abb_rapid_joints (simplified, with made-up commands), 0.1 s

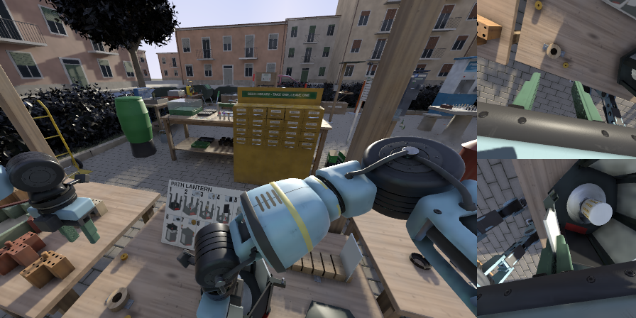R joints 120 1 -111 112 -84 66 27, 310 44 964, 1 -1 -100, 98 -18 1, 3. L joints 132 76 -114 109 96 -89 -150, 413 428 1050, 1 0 -100, -4 -100 0, 50. Torso joints 482. Base. Camera 150 4 1433, 88 3 -47, 4 -100 0
T_ROB_R: MoveAbsJ [120.3,1.4,-111.3,111.6,-83.6,66.2,26.6], v10, fine, tool0;
T_ROB_R: g_MoveTo 3.2;
T_ROB_L: MoveAbsJ [131.8,75.6,-114.0,109.3,96.2,-88.7,-149.9], v10, fine, tool0;
T_ROB_L: g_MoveTo 50.4;
Set_torso [482.0];
Set_base [0.0,0.0,0.0];

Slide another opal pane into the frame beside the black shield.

T_ROB_R: MoveAbsJ [116.6,-0.1,-115.0,110.3,-88.2,63.6,28.1], v300, fine, tool0;
T_ROB_R: g_MoveTo 0.2;
T_ROB_L: MoveAbsJ [131.5,75.5,-114.2,109.2,96.2,-88.5,-150.0], v20, fine, tool0;
Set_torso [483.0];
Set_base [0.1,0.0,0.0];
